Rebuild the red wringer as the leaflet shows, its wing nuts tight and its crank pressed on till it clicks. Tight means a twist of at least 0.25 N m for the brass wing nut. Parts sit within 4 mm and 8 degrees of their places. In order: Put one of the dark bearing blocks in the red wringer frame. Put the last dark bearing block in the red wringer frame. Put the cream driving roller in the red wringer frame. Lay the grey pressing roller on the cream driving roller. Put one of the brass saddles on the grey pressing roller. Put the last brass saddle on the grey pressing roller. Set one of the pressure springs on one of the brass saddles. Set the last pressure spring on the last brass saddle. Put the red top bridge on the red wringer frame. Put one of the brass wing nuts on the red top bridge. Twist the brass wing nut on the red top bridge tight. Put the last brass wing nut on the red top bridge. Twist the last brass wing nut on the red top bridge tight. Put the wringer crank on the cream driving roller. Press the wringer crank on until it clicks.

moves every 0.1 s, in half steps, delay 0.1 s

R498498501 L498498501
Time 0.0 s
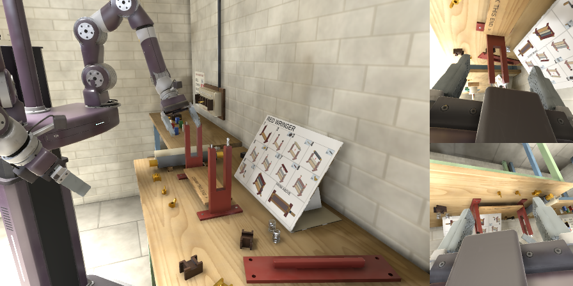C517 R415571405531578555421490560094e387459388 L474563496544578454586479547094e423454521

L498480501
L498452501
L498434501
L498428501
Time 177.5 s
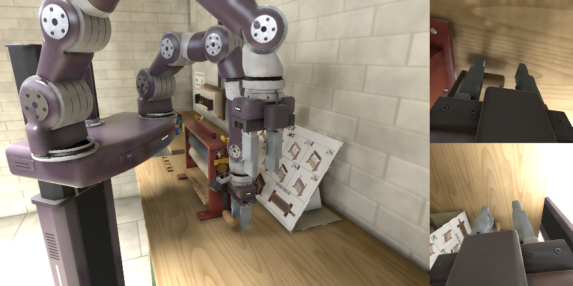C517 R521548367501600499409501458034e463454384 L519617432500600500532500405050e506491441

L502488499
L523484499
L542480502499500498500
L548464492496500493500
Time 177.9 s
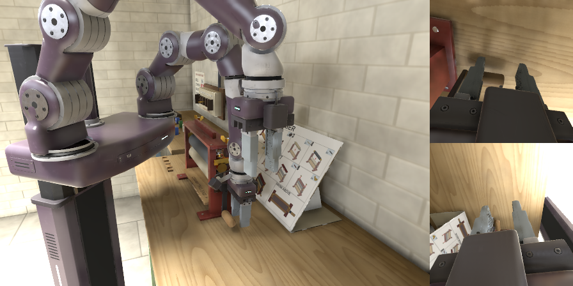C517 R521548367501600499409501458034e463454384 L521614432500600500532500405050e507489443

L542444479490500488500
L530428468487500483500
L525418459483500478500
L522414454480500475500
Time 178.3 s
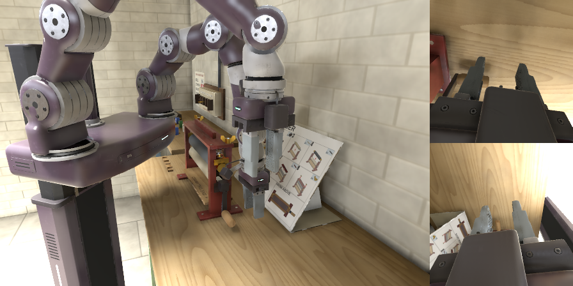C517 R521548367501600499409501458034e463454384 L530602427510599493531490406050e502478446

L520416454480500475500
Re502500499 L516422457483500480500e453458518
L513432461488500487500
L509444466491500492500
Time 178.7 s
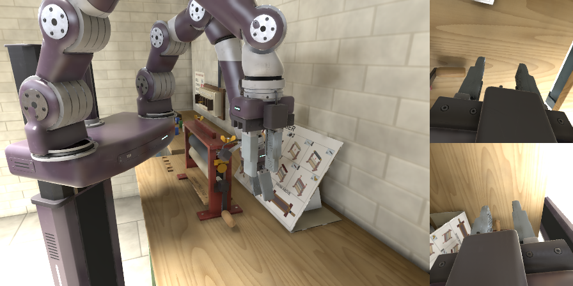C517 R521548367501600499409501458034e463454384 L534585417525594479528472408050e493468450

L506458471494500495500
L501478483
hold
L498496499
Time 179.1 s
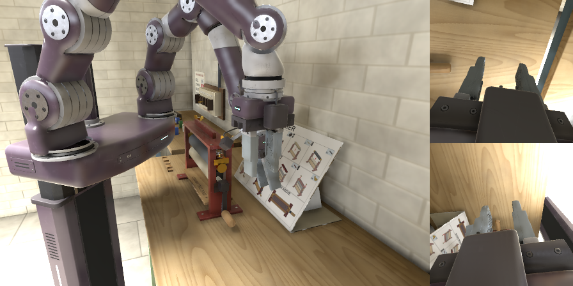C517 R521548367501600499409501458034e463454384 L536578413528593476527469409050e491466450

hold
L498498501
hold
hold
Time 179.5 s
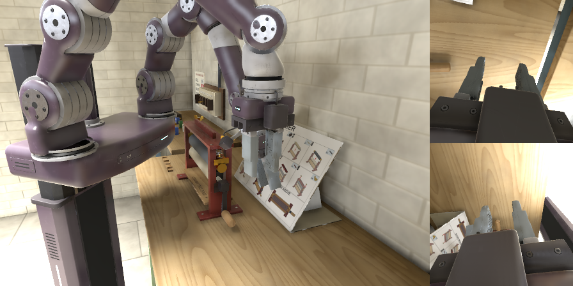C517 R521548367501600499409501458034e463454384 L536578412528593476527469409050e491465450

hold
hold
hold
hold
